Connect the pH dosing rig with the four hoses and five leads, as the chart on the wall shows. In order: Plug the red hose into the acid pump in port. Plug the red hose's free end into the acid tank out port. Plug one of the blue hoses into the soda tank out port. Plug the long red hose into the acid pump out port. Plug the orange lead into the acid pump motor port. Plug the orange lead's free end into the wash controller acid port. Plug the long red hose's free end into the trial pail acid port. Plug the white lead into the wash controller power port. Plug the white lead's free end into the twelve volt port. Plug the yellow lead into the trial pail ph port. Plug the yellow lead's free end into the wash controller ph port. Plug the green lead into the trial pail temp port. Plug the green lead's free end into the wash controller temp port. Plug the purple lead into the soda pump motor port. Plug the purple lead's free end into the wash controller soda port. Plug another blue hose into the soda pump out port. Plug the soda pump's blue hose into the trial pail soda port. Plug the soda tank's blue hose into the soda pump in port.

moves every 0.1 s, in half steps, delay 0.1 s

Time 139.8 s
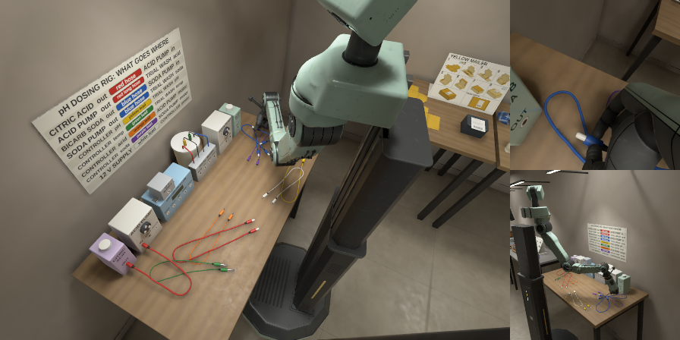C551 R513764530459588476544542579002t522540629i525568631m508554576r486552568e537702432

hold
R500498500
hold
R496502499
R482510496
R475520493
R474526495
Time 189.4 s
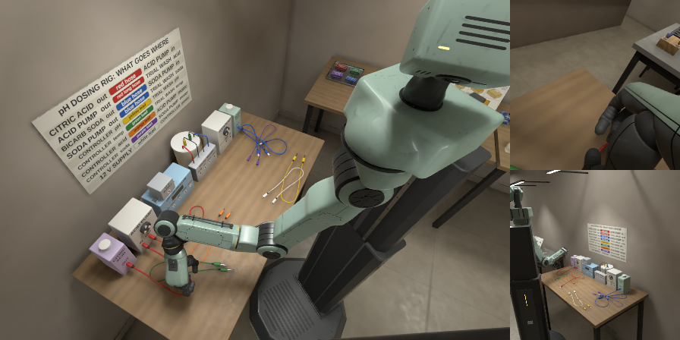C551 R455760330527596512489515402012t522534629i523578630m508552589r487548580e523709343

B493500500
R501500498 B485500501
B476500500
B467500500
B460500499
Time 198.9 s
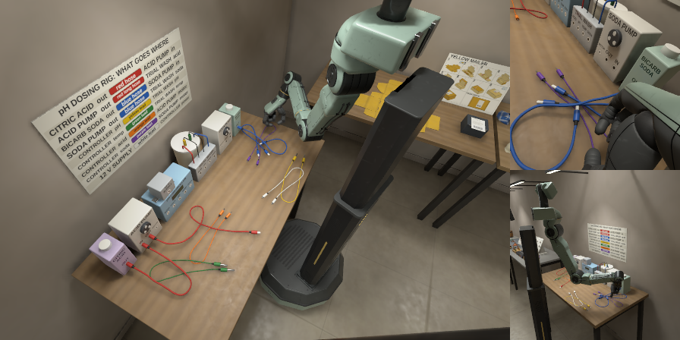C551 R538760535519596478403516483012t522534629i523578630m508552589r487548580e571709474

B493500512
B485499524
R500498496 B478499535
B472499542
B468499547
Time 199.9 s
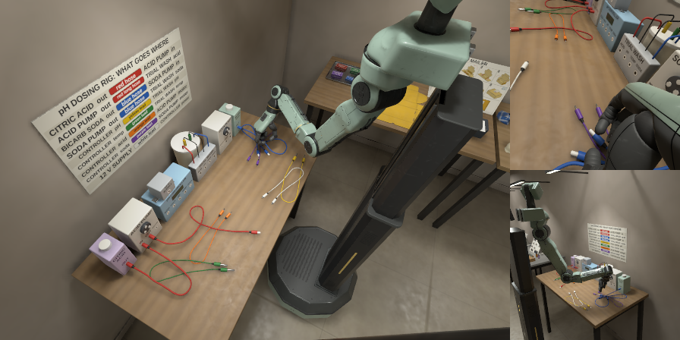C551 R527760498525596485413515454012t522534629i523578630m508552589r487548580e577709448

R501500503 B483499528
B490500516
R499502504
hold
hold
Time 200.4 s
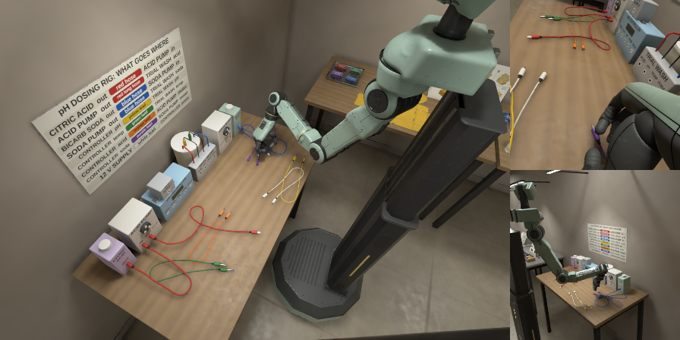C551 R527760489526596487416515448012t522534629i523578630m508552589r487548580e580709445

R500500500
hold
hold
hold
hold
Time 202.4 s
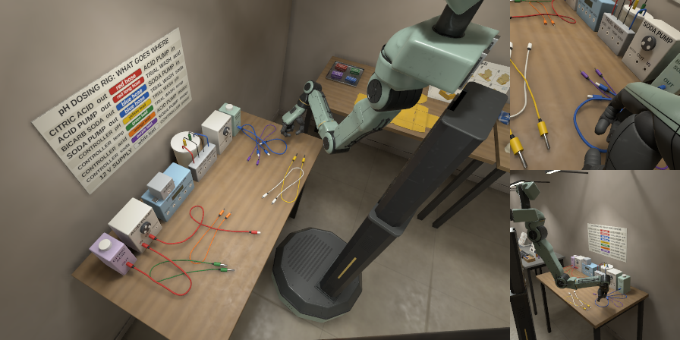C551 R563760516519596478403515480012t522534629i523578630m508552589r487548580e597709456

hold
hold
hold
B500500499
B500500493
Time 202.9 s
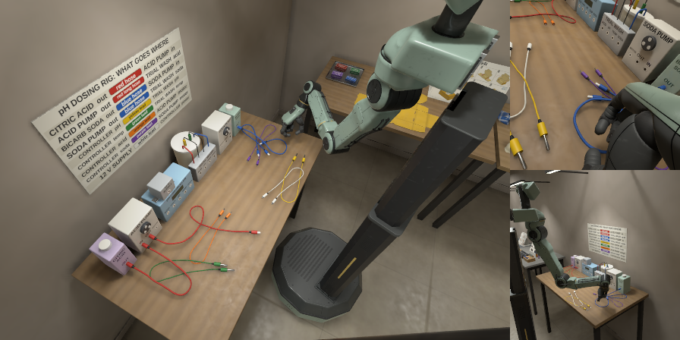C551 R562760516520596479403515480012t522534629i523578630m508552589r487548580e597709456

B500500487
B500500488
hold
hold
hold
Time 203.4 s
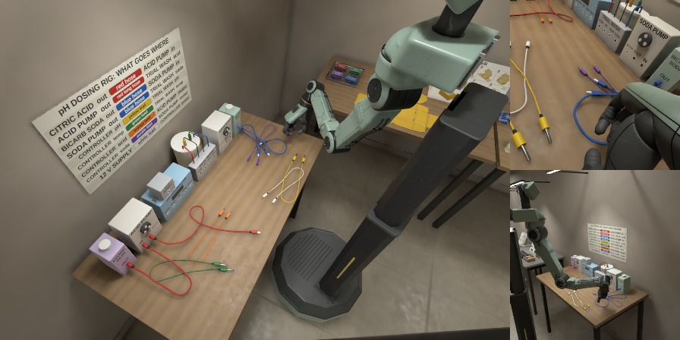C551 R566760518519596478403515483012t522534629i523578630m508552589r487548580e598709456

hold
B500500505
B500500511
B500500512
hold
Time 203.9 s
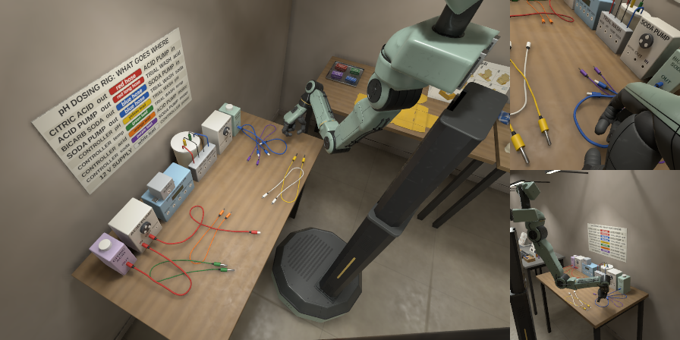C551 R564760517519596478403515481012t522534629i523578630m508552589r487548580e597709456

hold
hold
hold
B500500496
B500500489
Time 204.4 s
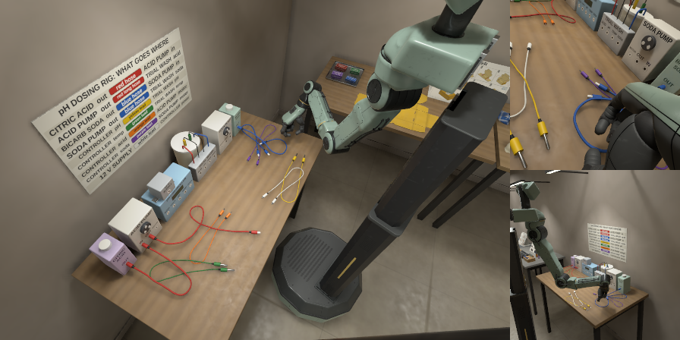C551 R563760516519596478403515480012t522534629i523578630m508552589r487548580e597709456

B500500484
B500500489
hold
hold
hold
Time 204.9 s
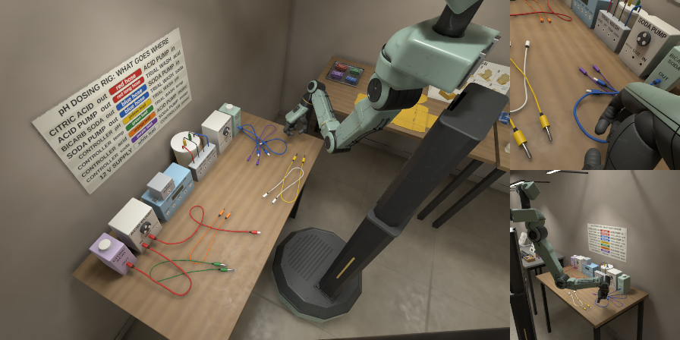C551 R567760518519596478403515484012t522534629i523578630m508552589r487548580e599709457

B500500502
B500500508
B500500515
B500500515
hold
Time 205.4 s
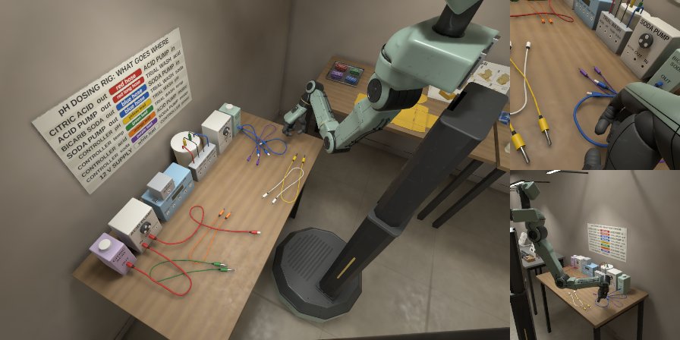C551 R564760517519596478403515481012t522534629i523578630m508552589r487548580e597709456

hold
hold
hold
B500500495
B500500487
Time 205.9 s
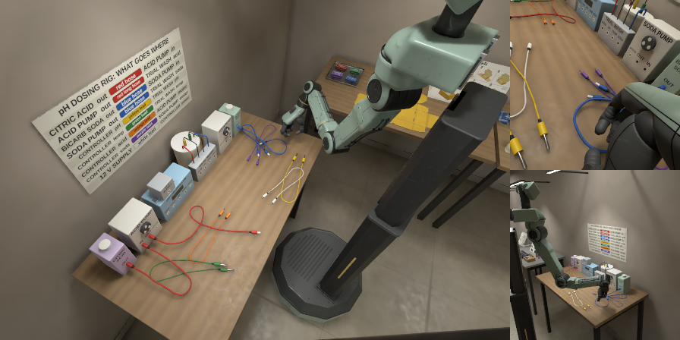C551 R562760516520596479403515480012t522534629i523578630m508552589r487548580e597709456

B500500482
B500500487
hold
hold
hold
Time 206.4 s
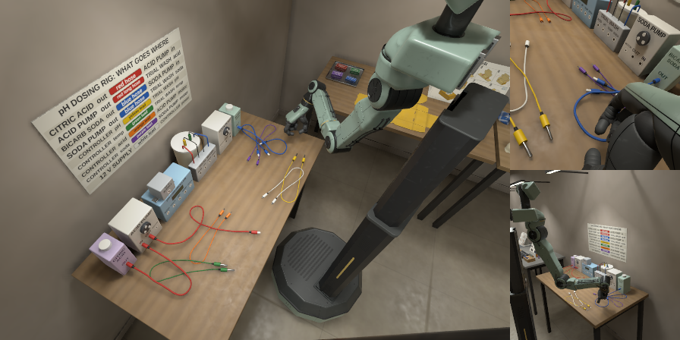C551 R567760518518596478402515484012t522534629i523578630m508552589r487548580e599709457

B500500502
B500500508
B500500517
B500500518
B500500510
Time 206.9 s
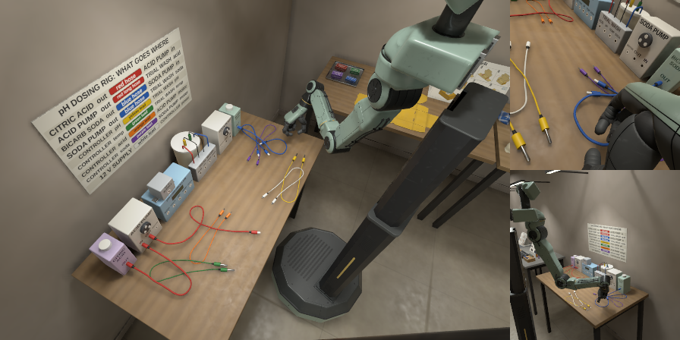C551 R564760517519596478403515482012t522534629i523578630m508552589r487548580e597709456

hold
hold
hold
B500500497
B500500488
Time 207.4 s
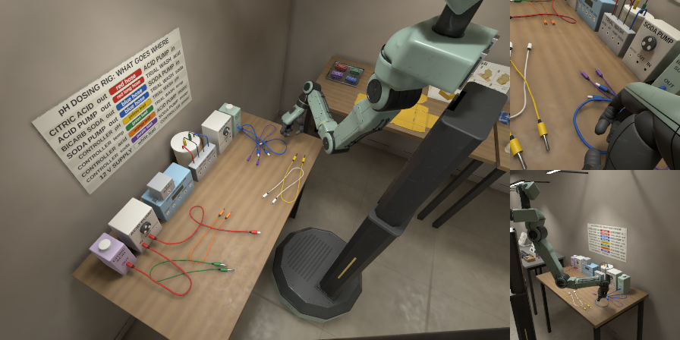C551 R562760516520596479403515480012t522534629i523578630m508552589r487548580e596709456

B500500480
B500500481
hold
hold
hold
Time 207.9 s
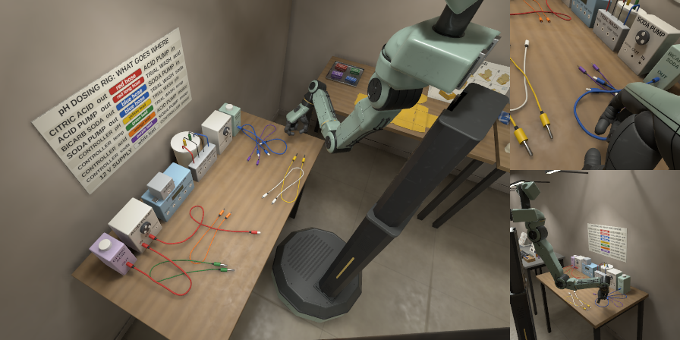C551 R568760519518596478402515485012t522534629i523578630m508552589r487548580e599709457

hold
B500500509
B500500520
B500500523
B500500514
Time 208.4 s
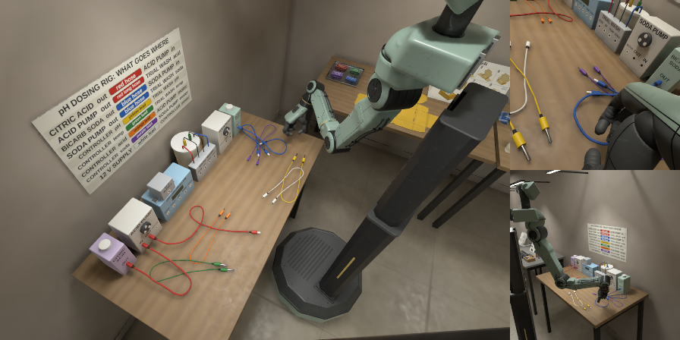C551 R564760517519596478403515482012t522534629i523578630m508552589r487548580e598709456

hold
hold
hold
hold
hold
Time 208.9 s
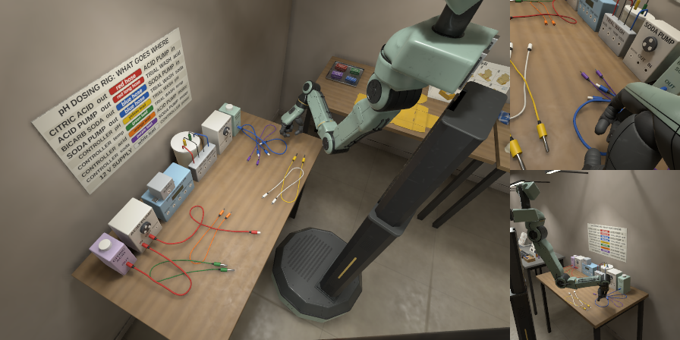C551 R561760516520596479403515479012t522534629i523578630m508552589r487548580e596709456

R498482499
R499464497
R489470489502496501500
R474488478504490501500
R451502458507482503500
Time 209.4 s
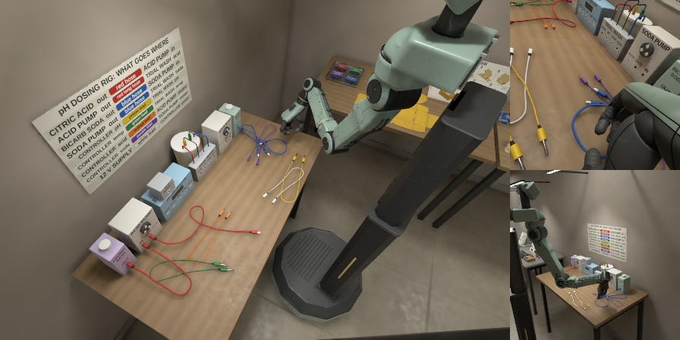C551 R560754515520596480404515478012t522534629i523578630m508552589r487548580e596709455

R430514442511476504500
R417522426513472505500
R410524420512468507500
R413522414510464508500
R416520411508460507500
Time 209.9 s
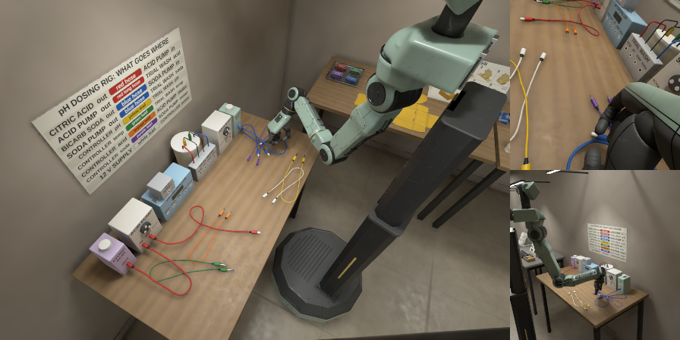C551 R541758499519598495411515458012t522534629i523578630m508552589r487548580e592713443

R418514405506456507500
R422508400502454505500
R426504395500450504500
R430502395501448503500
R433498394499448502500
